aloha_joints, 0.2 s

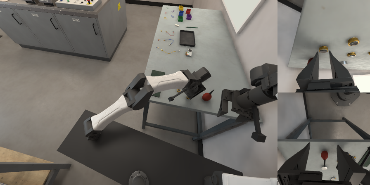R joints 4 0 94 77 90 1, 324 -280 1015, 15 1 -99, -5 100 0, 75. L joints 46 60 44 40 90 2, 481 -141 873, 41 -43 -80, 71 71 -2, 30. Camera 19 25 1493, 50 20 -84, 36 -93 0
[0.805, 1.039, 0.767, 0.697, 1.566, 0.029, 0.40, 0.072, 0.008, 1.648, 1.336, 1.570, 0.019, 1.00]

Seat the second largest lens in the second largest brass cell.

[0.801, 1.014, 0.756, 0.733, 1.565, 0.026, 0.72, 0.072, 0.008, 1.648, 1.336, 1.570, 0.019, 1.00]
